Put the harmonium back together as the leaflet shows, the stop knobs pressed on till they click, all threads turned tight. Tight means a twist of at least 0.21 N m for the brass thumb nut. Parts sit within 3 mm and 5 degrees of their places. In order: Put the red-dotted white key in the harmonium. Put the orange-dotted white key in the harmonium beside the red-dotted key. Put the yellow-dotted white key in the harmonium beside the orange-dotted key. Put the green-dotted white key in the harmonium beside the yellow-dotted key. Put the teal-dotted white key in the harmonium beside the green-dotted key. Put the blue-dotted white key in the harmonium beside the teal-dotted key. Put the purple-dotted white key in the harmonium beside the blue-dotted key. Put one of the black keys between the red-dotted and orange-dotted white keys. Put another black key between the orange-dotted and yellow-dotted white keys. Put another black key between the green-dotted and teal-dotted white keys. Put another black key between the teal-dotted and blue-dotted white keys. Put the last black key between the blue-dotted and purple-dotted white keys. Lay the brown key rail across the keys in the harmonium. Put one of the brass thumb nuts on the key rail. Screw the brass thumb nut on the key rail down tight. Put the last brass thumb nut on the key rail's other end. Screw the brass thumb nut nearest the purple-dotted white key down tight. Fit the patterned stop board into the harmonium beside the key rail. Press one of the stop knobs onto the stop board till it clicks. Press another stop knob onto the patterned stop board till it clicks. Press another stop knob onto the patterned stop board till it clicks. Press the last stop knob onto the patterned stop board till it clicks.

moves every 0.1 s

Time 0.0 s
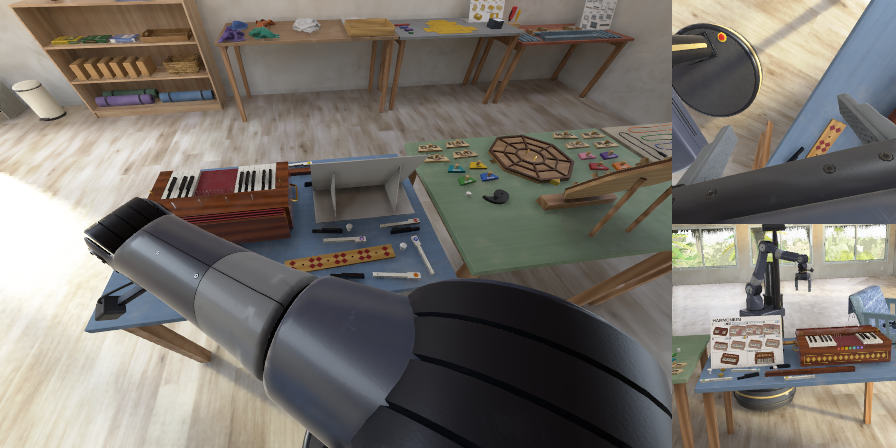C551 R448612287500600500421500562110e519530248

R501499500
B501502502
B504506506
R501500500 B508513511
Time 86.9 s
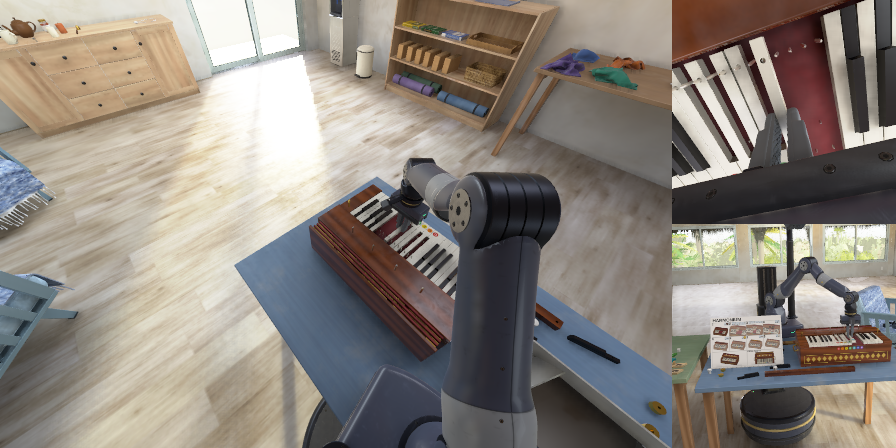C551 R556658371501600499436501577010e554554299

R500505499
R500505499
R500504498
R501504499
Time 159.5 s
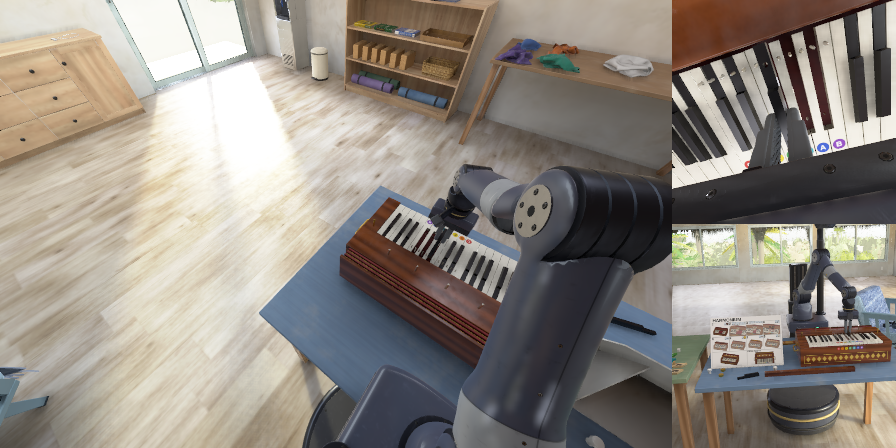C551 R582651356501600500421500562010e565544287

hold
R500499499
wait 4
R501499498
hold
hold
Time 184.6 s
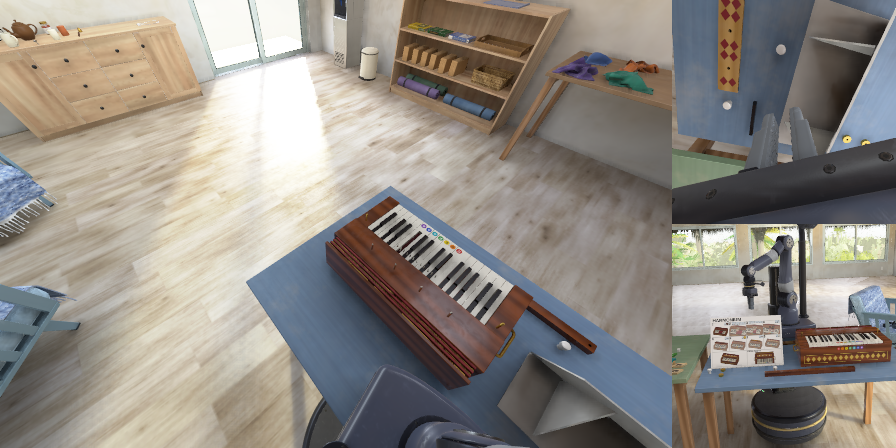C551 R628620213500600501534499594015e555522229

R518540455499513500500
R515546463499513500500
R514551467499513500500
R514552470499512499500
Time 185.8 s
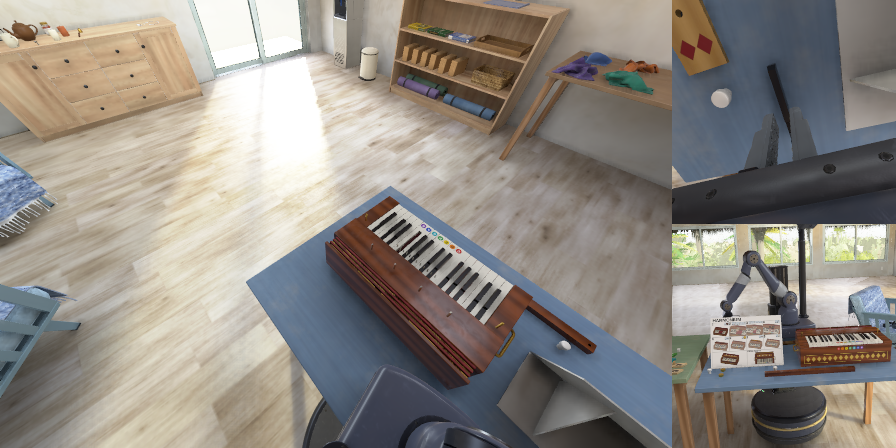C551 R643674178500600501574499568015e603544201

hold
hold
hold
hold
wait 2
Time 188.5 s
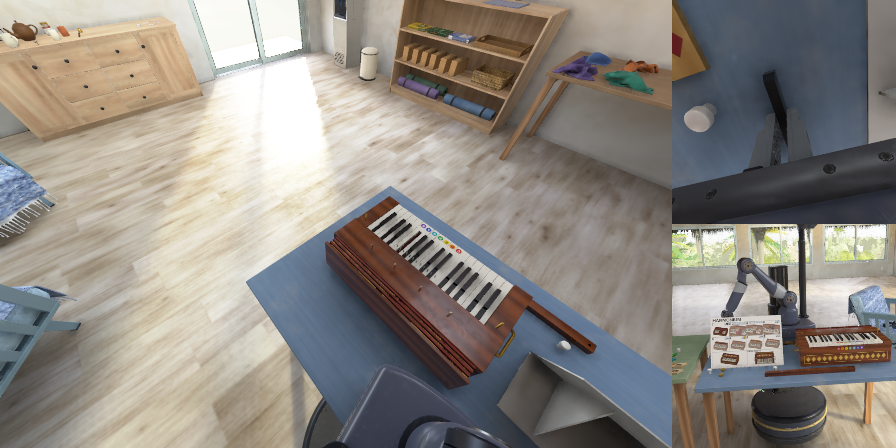C551 R642688178500600500573500568010e611553196

R499486500
R499476502500498500500
R497470506500493500500
R495466512500487500500
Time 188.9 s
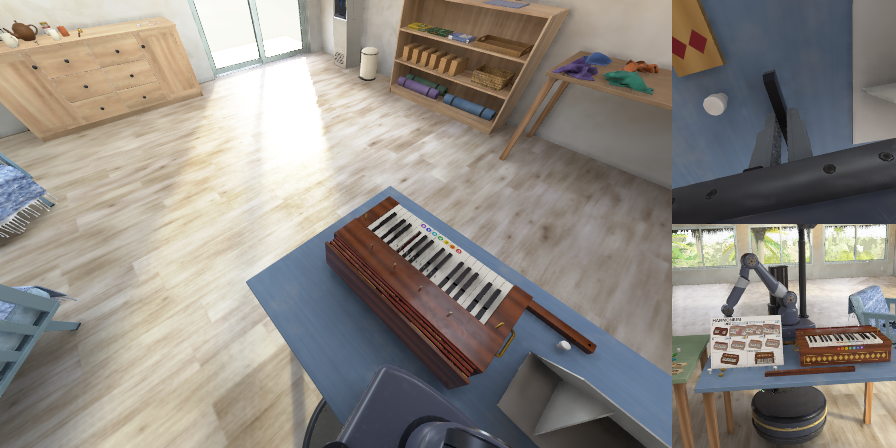C551 R642678179500600500568500573010e605547199

R492464517500480500500
R490459522500472500500
R488452527500466500500
R486447530500463500500
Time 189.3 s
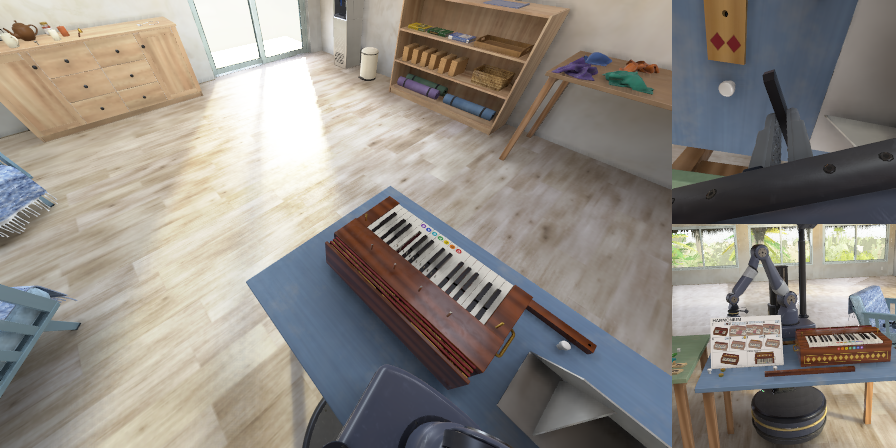C551 R637659189501600500530500595010e592534210

R486446531500462501500
R486446531500462501500
R486446530500462501500
R485445532500460501500
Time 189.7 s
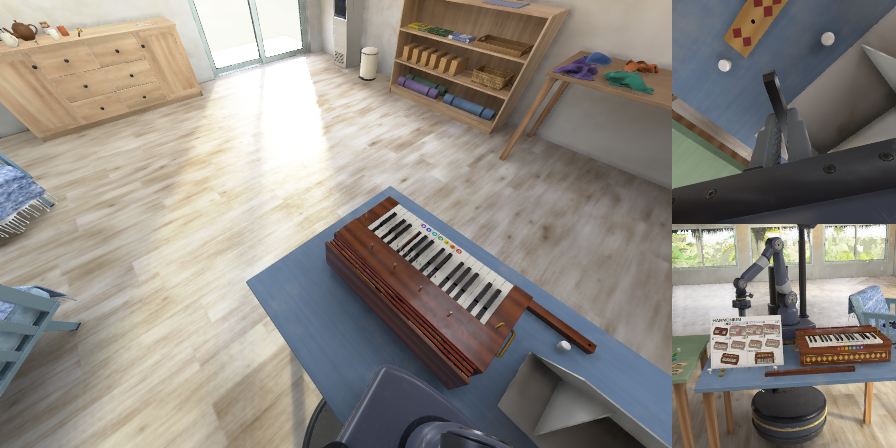C551 R631635202501600499473501596009e571524223

R485447533501460501500
R484452538501461501500
R481460543500462500500
R478468550500462500500
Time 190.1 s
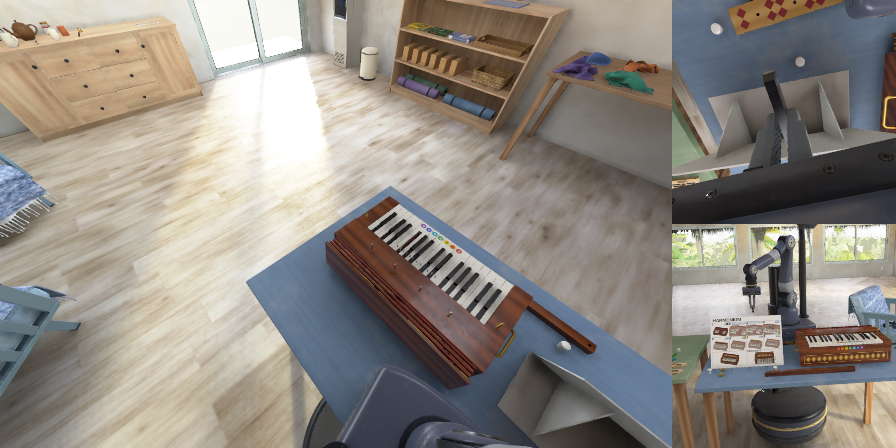C551 R624616219501600499425502566009e549522230

R476478555501464501500
R476488558501466501500
R476496558501469501500
R475499559501471501500
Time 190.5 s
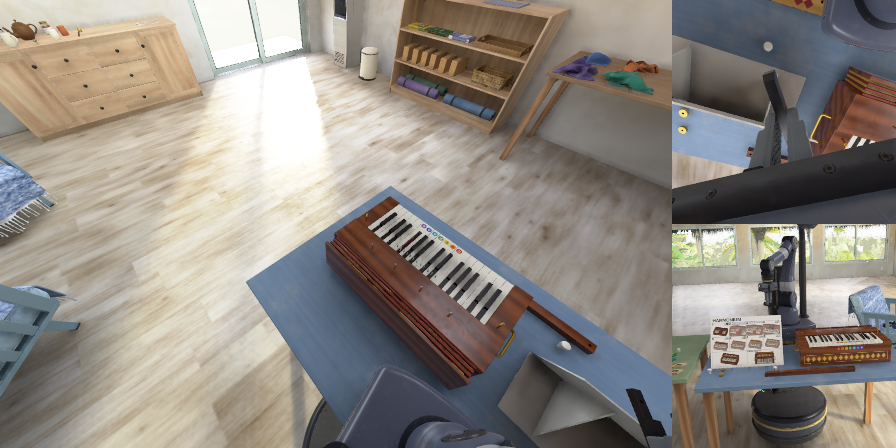C551 R613611244501600499402501522009e536523227

R475500559501472500500
R475500560501472500500
R475500560501472501500
R476501559501472501500
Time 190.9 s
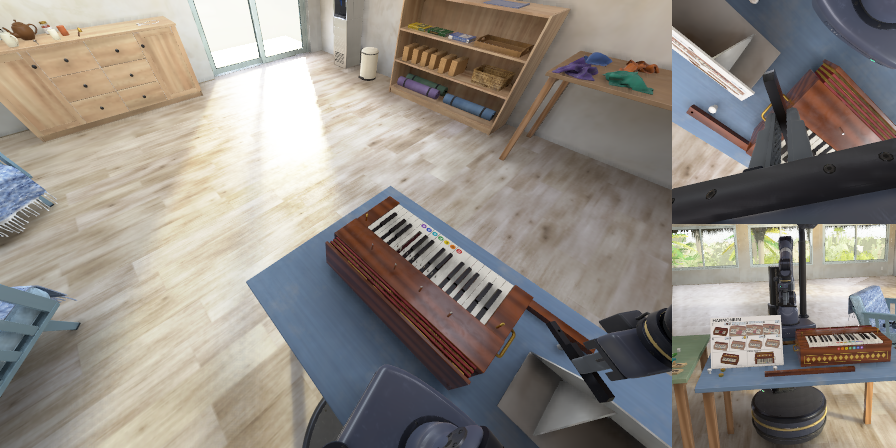C551 R602611269501600499402501480009e538523220

R475501561501472501500
R475500560501473501500
R475500560501472501500
R475501559501472500500
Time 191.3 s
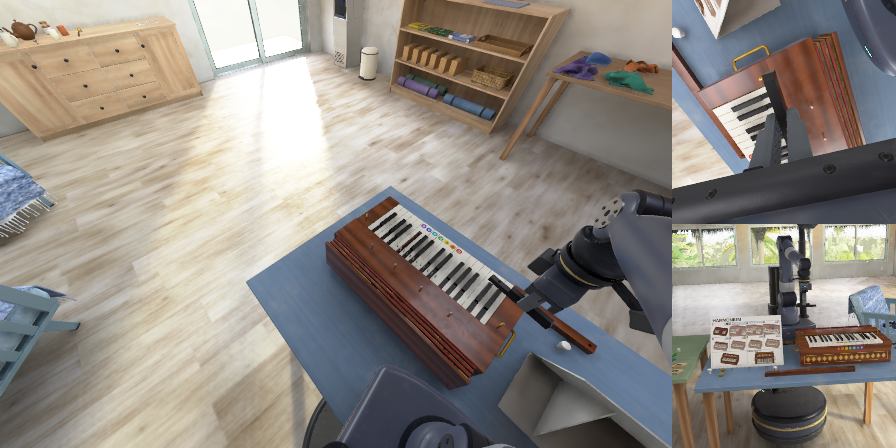C551 R591611294501600500419500441009e548522225

R475501560501472500500
R475500560501472501500
R475500561500472501500
R475503560500471500500
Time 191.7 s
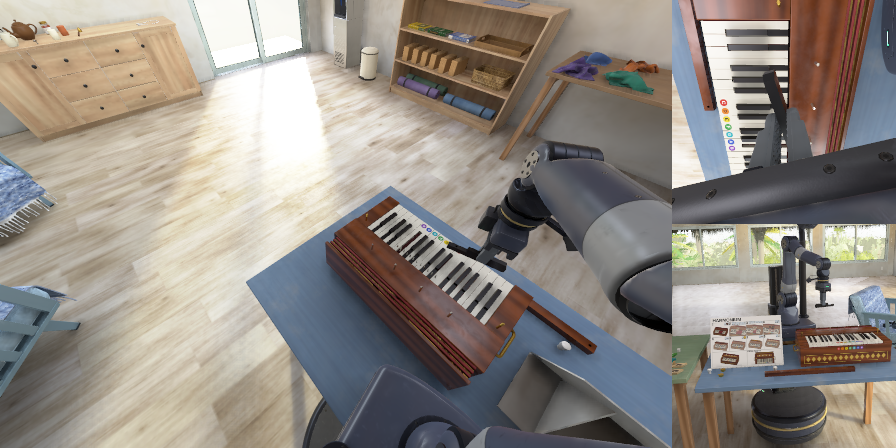C551 R580611320501600499450500413009e555523241

R475508559501469500500
R476515556501467501500
R479524552501465501500
R481534546501464500500
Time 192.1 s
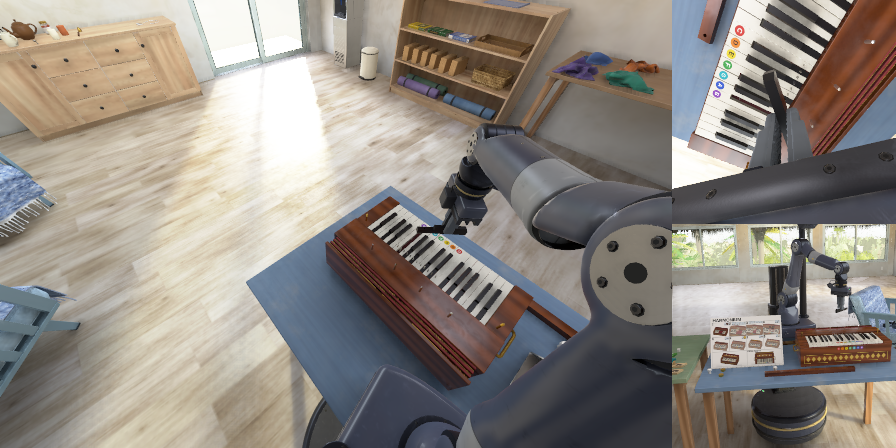C551 R570619342500600500499500400009e557528262

R483543541501463500500
R486547534500464500500
R489547528500466500500
R491542523501471500500
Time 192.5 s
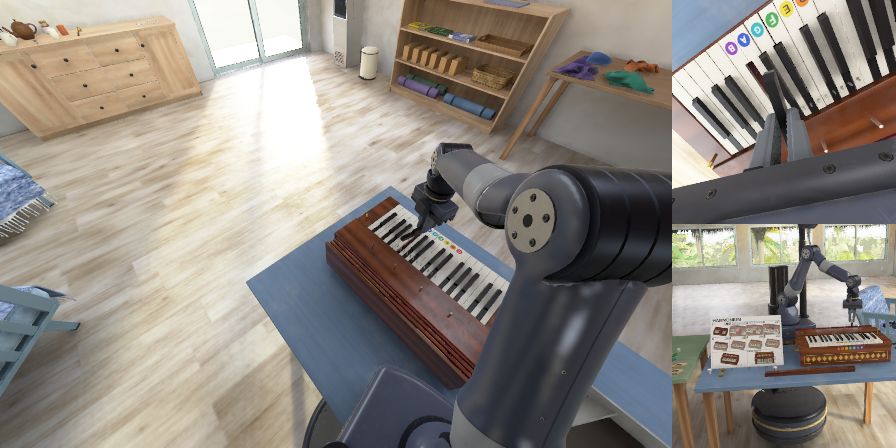C551 R564638356501600499549499413009e556538280

R494536518501478500500
R496529511501486500500
R498523506501492500500
R499515502
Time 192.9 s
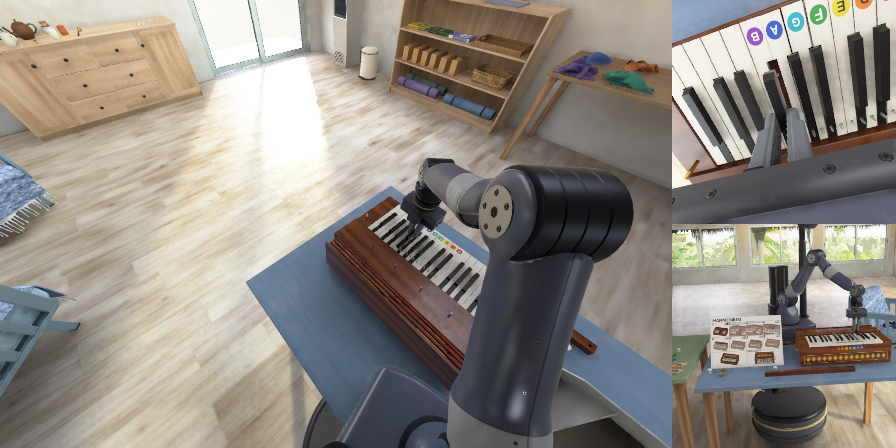C551 R562650360501600500565500424009e556544289

R500507500
hold
hold
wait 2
R501498498
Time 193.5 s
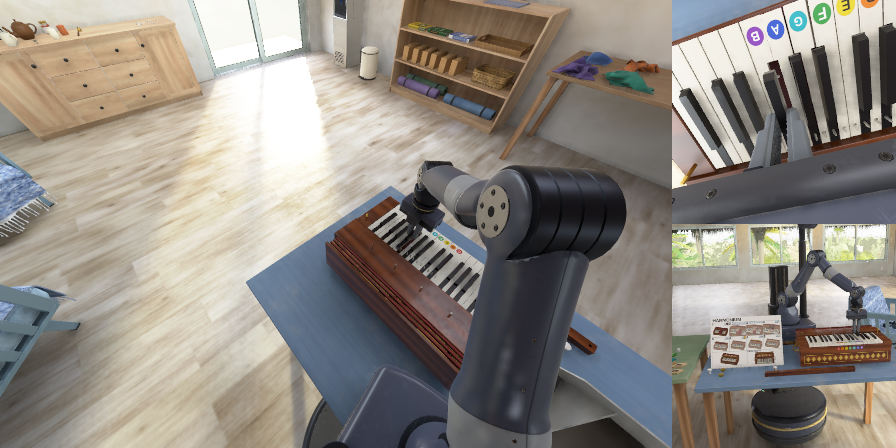C551 R562651361501600500565500424009e556545290

R501498497
hold
hold
hold
R503500500500500501500
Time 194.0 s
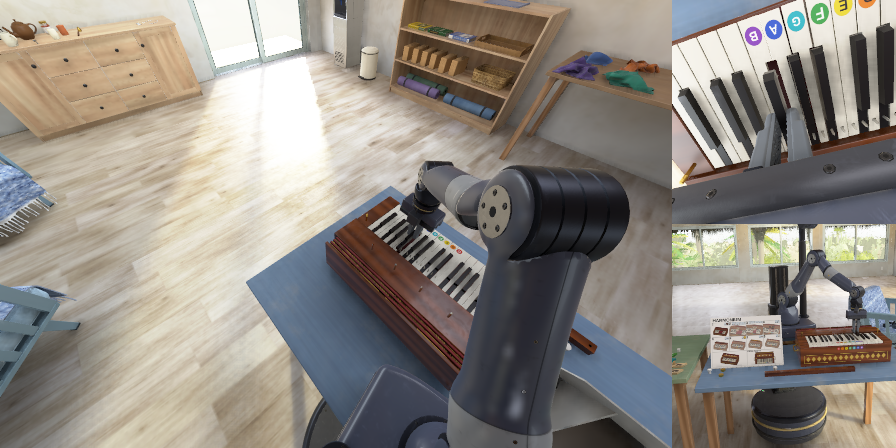C551 R562651360501600500565500424009e556545290

R506501501501500502500
hold
hold
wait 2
R500500499
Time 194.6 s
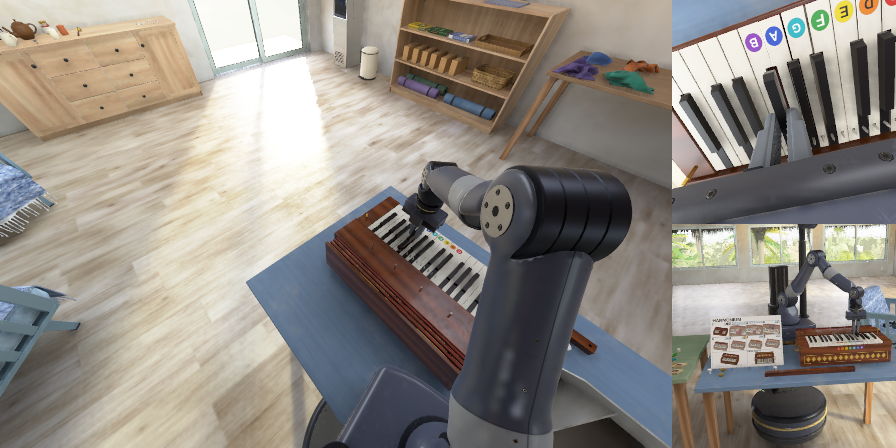C551 R563652361499600501565501424009e557545290

R500502499
R500504499
R500504498
R500504498
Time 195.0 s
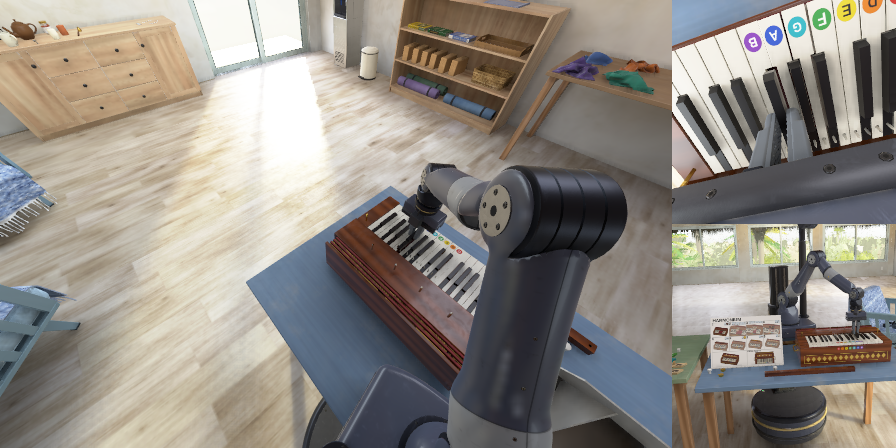C551 R563653361499600501565501424009e557546291

R500504499
R500504499
R500504499
R500505499
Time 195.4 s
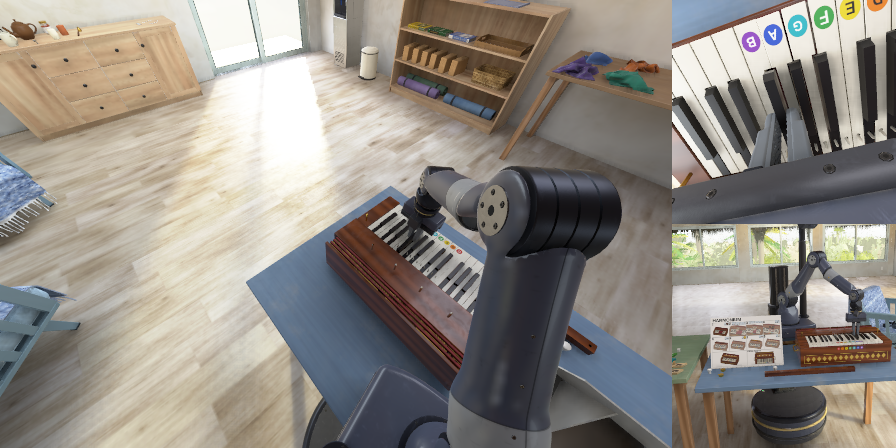C551 R563655361499600501565501424009e557547291

R501505499
R501504499
R500503499
R500504499
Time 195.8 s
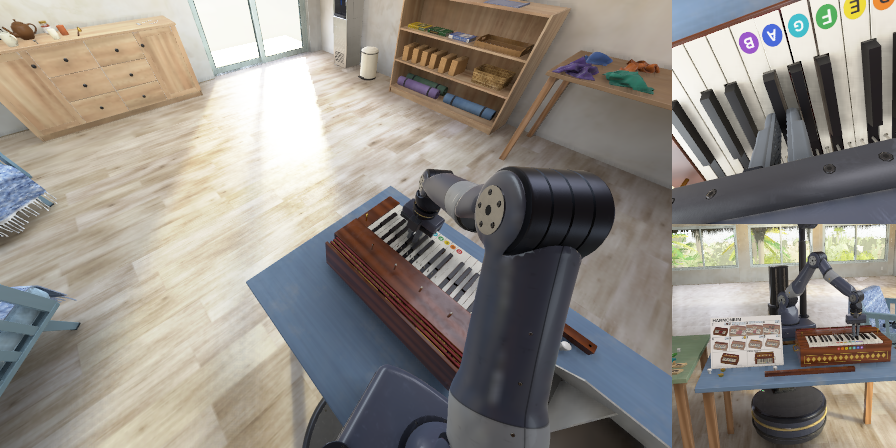C551 R563658361499600501565501424009e557548292

R500504499500500500500
R500504499
R500502499
R500499499
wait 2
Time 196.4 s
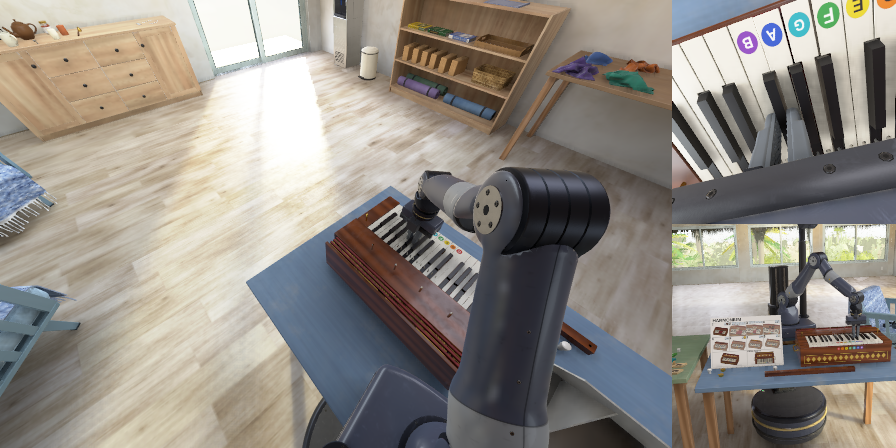C551 R563659361499600501565501424009e557548293

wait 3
R500499499500500500510
R500499499500500500505
hold
hold
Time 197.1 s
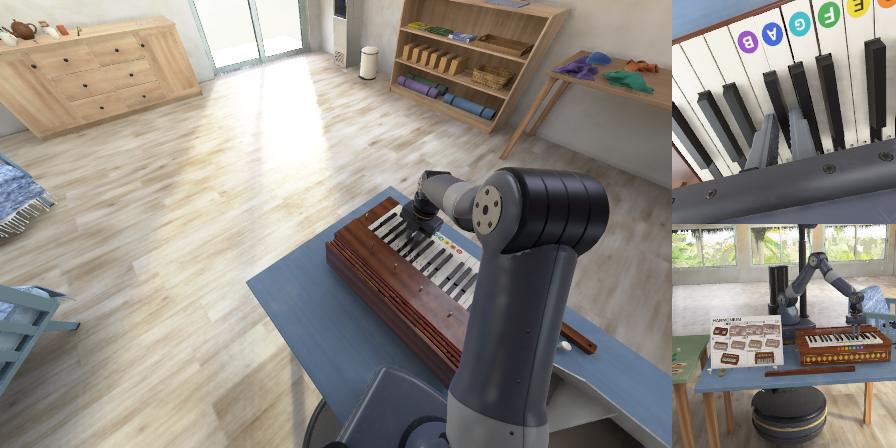C551 R563659361499600501565501424014e557548293

R501495499
R501487499
R501479499500501500500
R503475499500504500500
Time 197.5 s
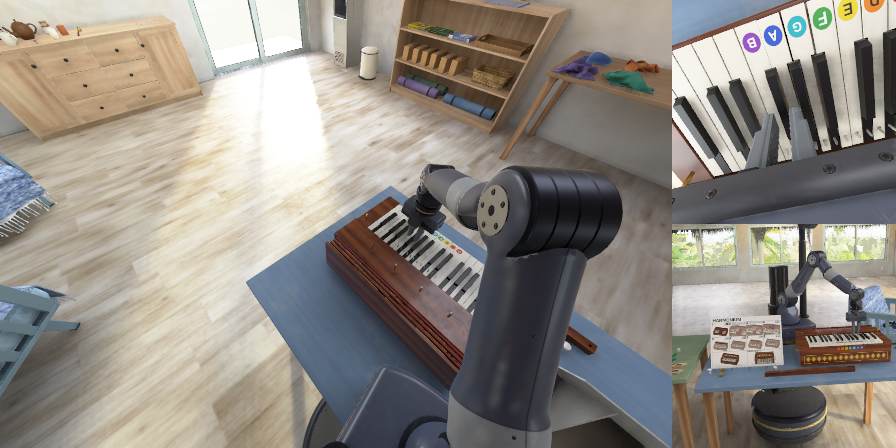C551 R563653361499600501564501423014e557546291

R508479501500509500500
R514488504500513500500
R520494506500516500500
R523497507500517500500
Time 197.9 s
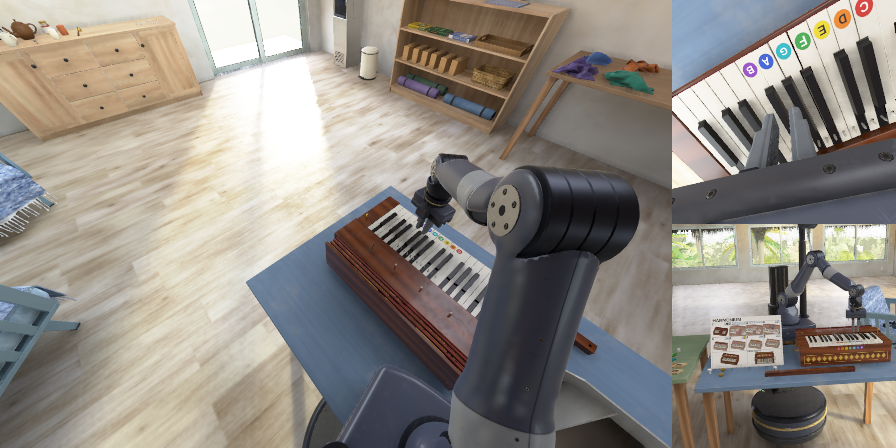C551 R570648363499600501547501412014e560546290

R523498507500517500500
R523499507500516500500
R524499508500517500500
R526499508500518500500
